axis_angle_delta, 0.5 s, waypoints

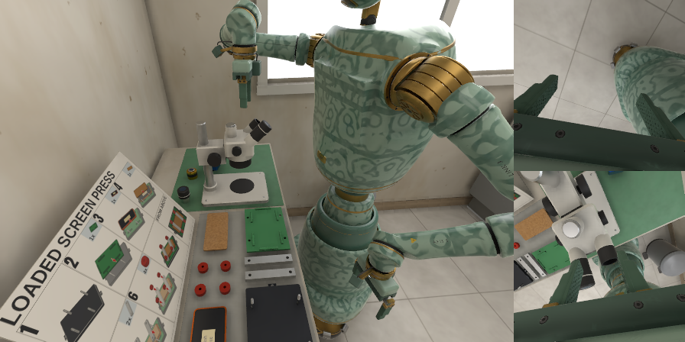R 385 -95 1084, 2 0 -100, -40 -92 -1, 49. L 137 337 624, 0 0 -100, 0 -100 0, 110. Base. Camera 536 637 1340, -20 -80 -57, -97 25 -2

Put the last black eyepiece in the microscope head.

right position: 11.6 -6.1 -7.3; rotation: 0.31 0.43 -0.85 32.1
left position: 0.0 0.0 0.0
base: 0.0 0.0 0.0
